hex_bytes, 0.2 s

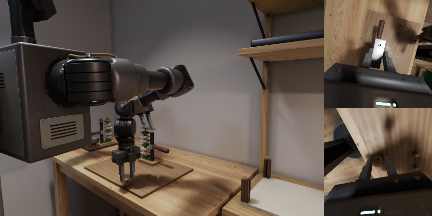R -148 373 816, 0 100 0, 74 0 67, 36. L -76 209 1065, 31 91 -29, -68 0 -73, 29. Base. Camera 418, 0 11 99, 100 2 0

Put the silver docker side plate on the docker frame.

800800800800800800ACA7DD7F983F800800800CF8800800800
